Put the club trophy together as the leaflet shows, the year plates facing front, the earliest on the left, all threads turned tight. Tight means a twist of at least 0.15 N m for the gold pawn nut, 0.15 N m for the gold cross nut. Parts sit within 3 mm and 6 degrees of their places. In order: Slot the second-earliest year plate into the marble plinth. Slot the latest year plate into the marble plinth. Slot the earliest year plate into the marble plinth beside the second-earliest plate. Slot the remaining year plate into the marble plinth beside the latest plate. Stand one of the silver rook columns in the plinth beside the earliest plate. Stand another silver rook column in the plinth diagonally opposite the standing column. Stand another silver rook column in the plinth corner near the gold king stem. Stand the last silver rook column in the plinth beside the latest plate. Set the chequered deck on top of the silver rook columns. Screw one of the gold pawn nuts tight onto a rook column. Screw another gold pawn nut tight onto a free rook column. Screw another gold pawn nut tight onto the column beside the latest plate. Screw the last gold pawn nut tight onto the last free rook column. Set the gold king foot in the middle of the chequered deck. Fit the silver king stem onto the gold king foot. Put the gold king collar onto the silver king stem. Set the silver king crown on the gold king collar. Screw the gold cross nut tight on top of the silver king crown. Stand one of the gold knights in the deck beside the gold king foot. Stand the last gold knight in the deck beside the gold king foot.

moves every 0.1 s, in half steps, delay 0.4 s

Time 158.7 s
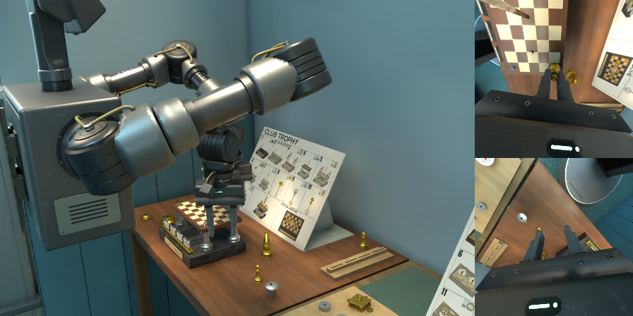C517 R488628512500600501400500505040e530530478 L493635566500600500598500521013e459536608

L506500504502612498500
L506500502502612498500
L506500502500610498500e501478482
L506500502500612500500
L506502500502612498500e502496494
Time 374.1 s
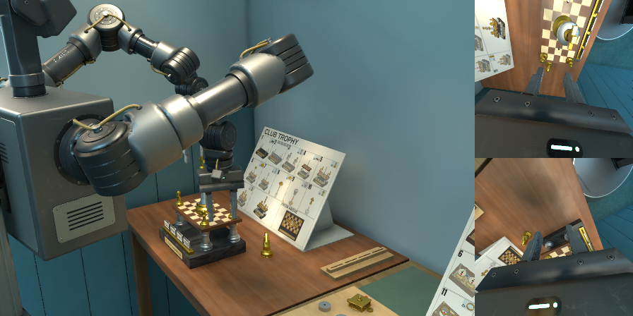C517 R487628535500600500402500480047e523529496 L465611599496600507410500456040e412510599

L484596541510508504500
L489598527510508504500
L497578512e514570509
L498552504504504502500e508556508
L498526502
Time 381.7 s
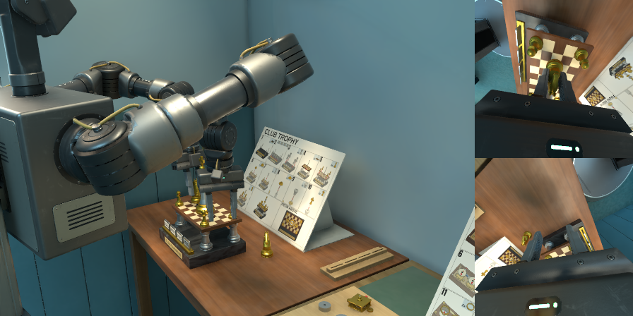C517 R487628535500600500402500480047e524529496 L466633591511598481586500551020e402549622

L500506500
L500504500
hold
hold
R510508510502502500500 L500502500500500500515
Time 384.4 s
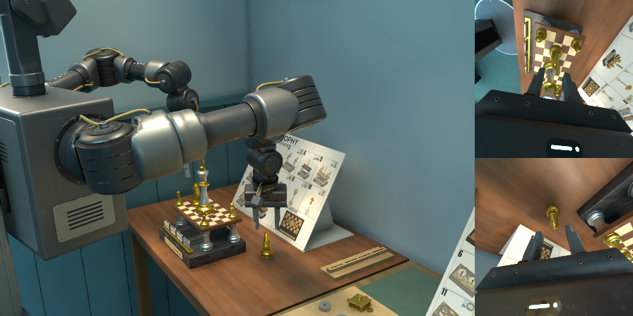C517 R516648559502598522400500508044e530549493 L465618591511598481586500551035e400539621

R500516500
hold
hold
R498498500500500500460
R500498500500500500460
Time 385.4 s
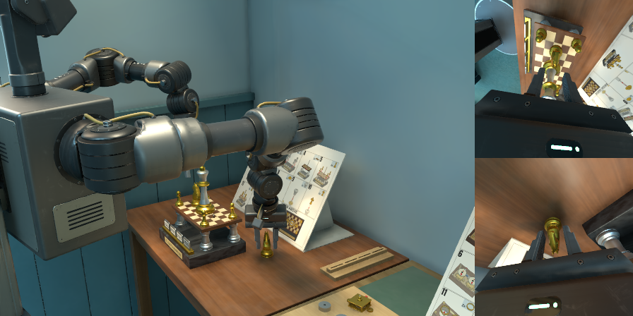C517 R516662559501598521400500506028e529560495 L466618591511598481586500551035e400539621

R500486500e500482502
R500466500500498500500
R498436500500492500500
R498412500500484500500
R496394502500480500500
R492390500500478500500e495418484
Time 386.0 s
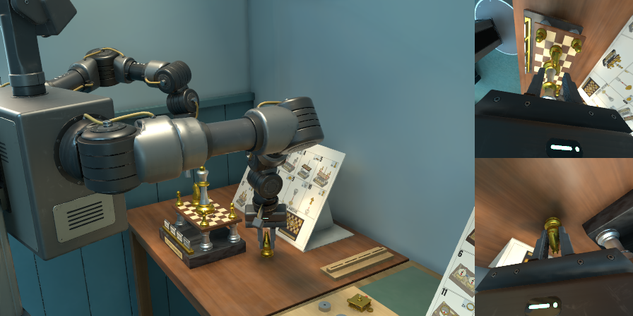C517 R516661559501598521400500506020e529559495 L466618591511598481586500551035e400539621

R472392505500476500500e488420493
R450402512500474500500e480428503 L500498500
R427422519500476500500e471444521
R407442522500476500500e464458536
R397464525498476500500e460472546
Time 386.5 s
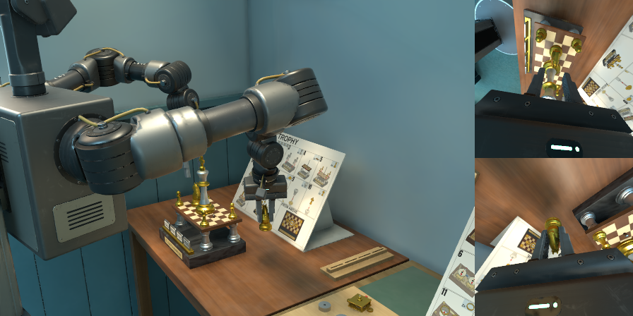C517 R515639559498598522400500492020e530542491 L466618591511598481586500551035e400539621

R393484527500476500500e456486554
R405520522500474500500e464512554
R425550517500472500500e472530549
R454558510500478502500
R482544503500488502500
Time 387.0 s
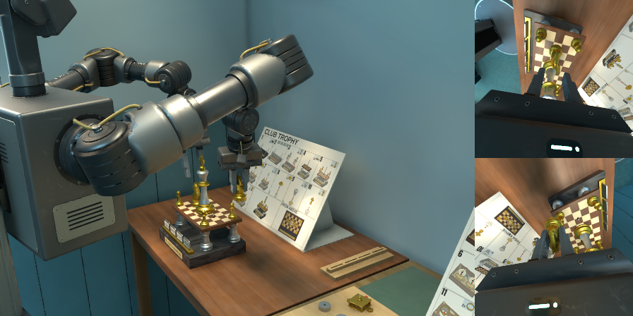C517 R495620564494598521405500470020e522528497 L466618591511598481586500551035e400539621

R498524500500494500500
hold
hold
hold
hold
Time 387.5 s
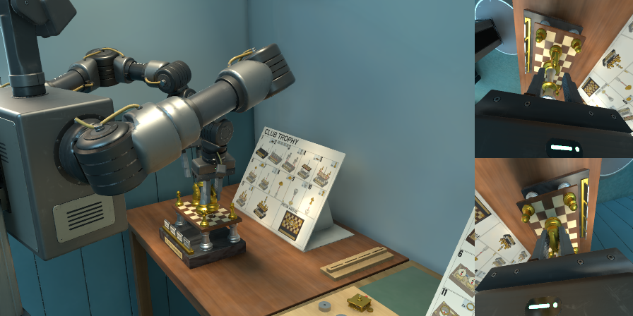C517 R479630568489598519412500452020e516535508 L466618591511598481586500551035e400539621

hold
hold
hold
hold
R498502500
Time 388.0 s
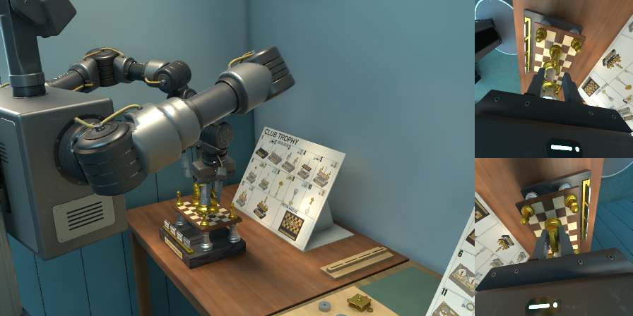C517 R479631568490598519413500451020e516535509 L466618591511598481586500551035e400539621

R500506500
R500508500
R500508500500498500500
R498510500
R500510500
R500510500
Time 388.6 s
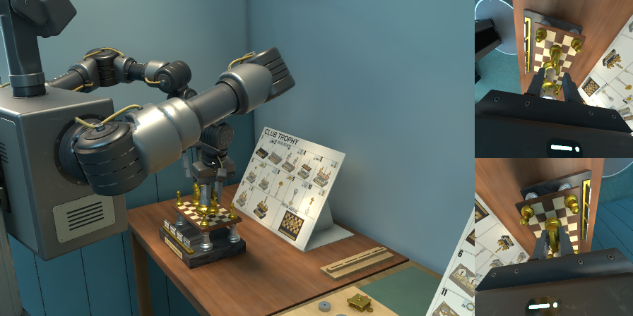C517 R479632568490598518413500451020e516536509 L466618591511598481586500551035e400539621

R500510500
R500510500
R500510500
hold
R498502500
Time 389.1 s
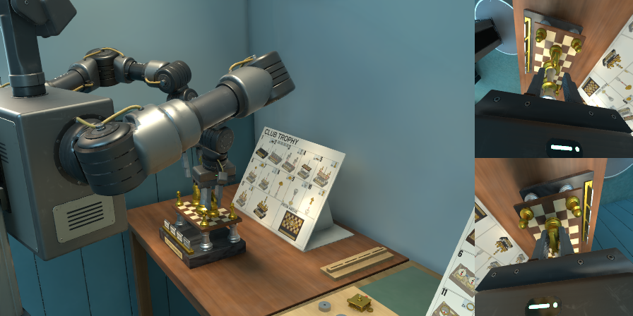C517 R479634568490598518413500450020e516538509 L466618591511598481586500551035e400539621

hold
hold
R500500500
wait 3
R500500500500500500515
hold
hold
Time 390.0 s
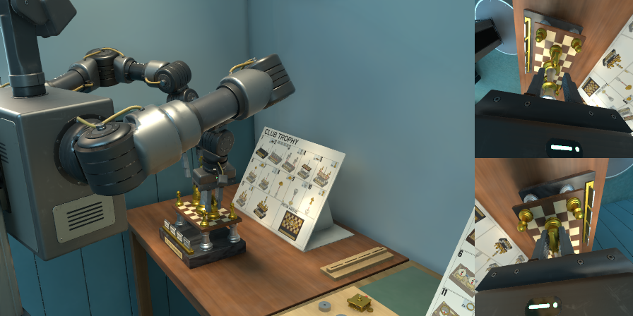C517 R479636568489598518413500450020e516539510 L466618591511598481586500551035e400539621

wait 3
R500494500
R500482500
R500462498500500500503
R500436496
R509420488500500500514
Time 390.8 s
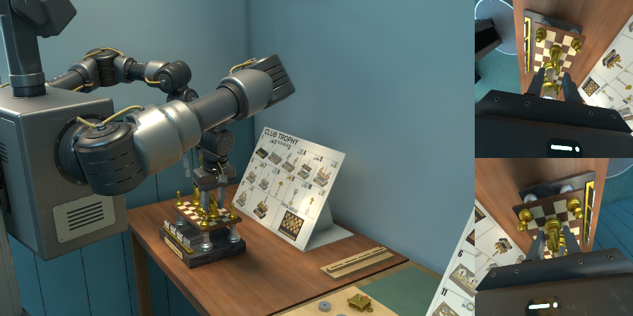C517 R479636569490598518413500450035e516539510 L466618591511598481586500551035e400539621

R533422469e520442449
R556438447500500500508e535450428
R569450435e542462416
R569458433500500500509e540472414
R567462435e536476414
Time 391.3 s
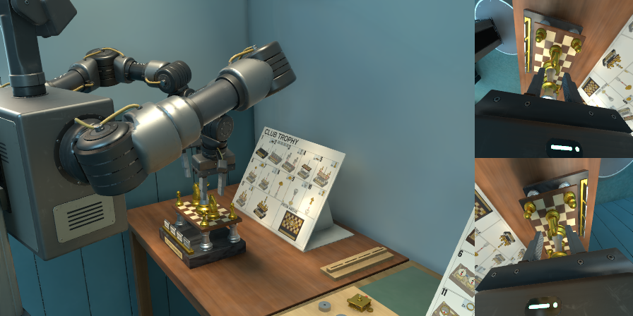C517 R479624568490598519413500450049e516531506 L466618591511598481586500551035e400539621

R558468445498500500504e529480427
R542478460e518488449
R527486475e509492468
R512494489500500500500
hold
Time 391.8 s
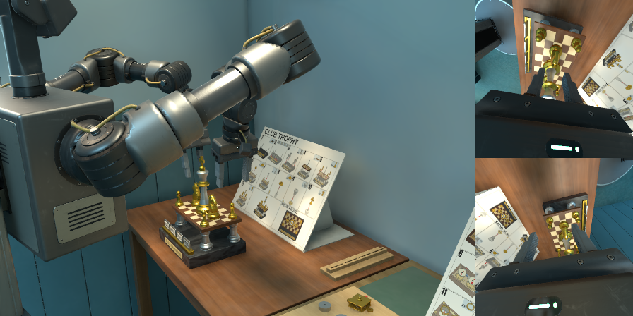C517 R496610552490598519413501450066e526521485 L466618591511598481586500551035e400539621

hold
L492492506500500500503
L483484515500500500512
L467470529e459474514
L454456542500500500510e445454513
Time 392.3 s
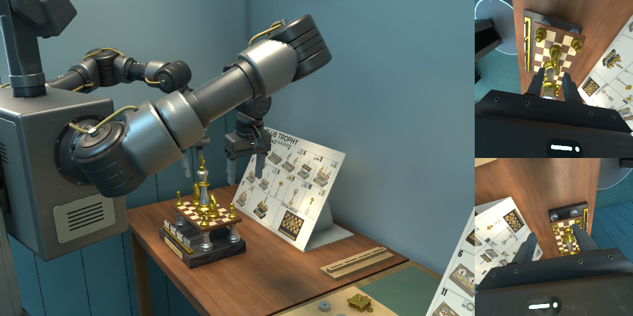C517 R502607546489598519413500450070e529520477 L466618591511598481586500551035e400539621

L444446553e435450513
L442446553500500500510e434458511
L444448553e434452505
L450452546500500500503e442454499
R500500500 L463462534e460468498
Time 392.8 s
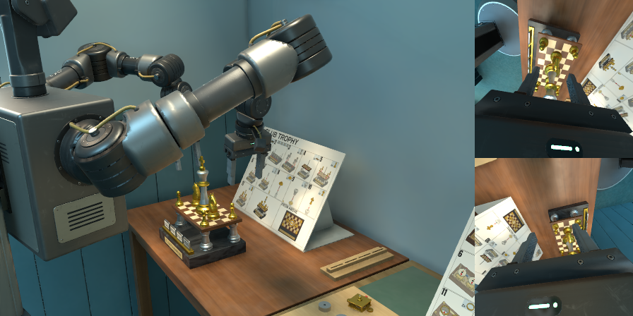C517 R502607546489598519413500450070e529519477 L460612597511598482586500551057e392534623

L477476521
L490490510
hold
L500500500
hold
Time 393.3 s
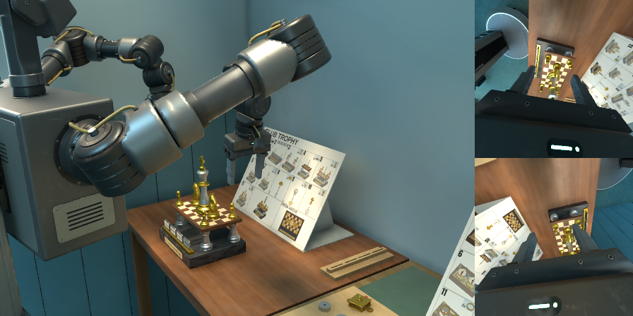C517 R502607546489598519413500450070e529519477 L446599609512598482586499551070e377523625

hold
hold
hold
hold
hold
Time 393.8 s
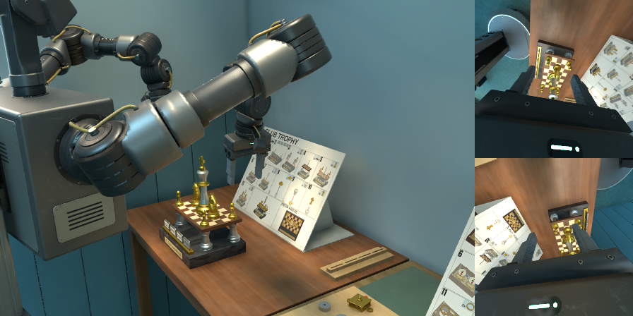C517 R502607546489598519413500450070e529519477 L445598611511598482586500551070e375522625

hold
hold
hold
hold
hold
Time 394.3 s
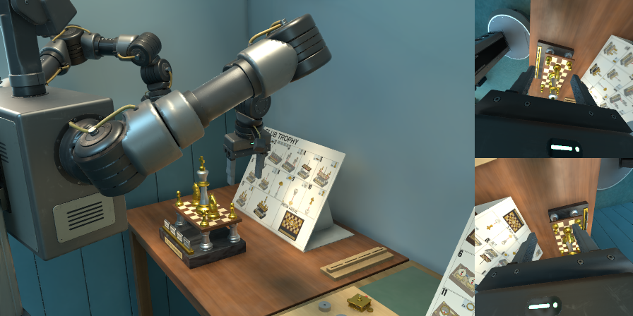C517 R502607546489598519413500450070e529519477 L445598611511598482586500551070e375522625

hold
hold
hold
hold
hold
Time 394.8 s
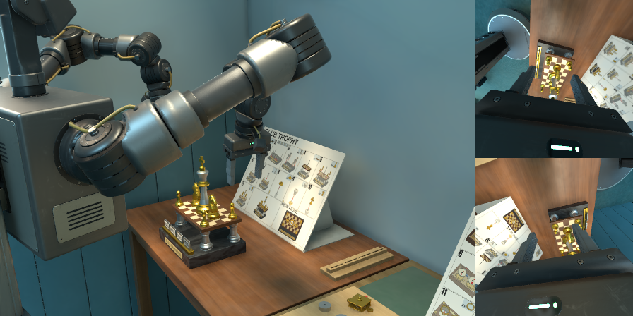C517 R502607546490598519413500450070e529519477 L445598611511598482586500551070e375522625

done
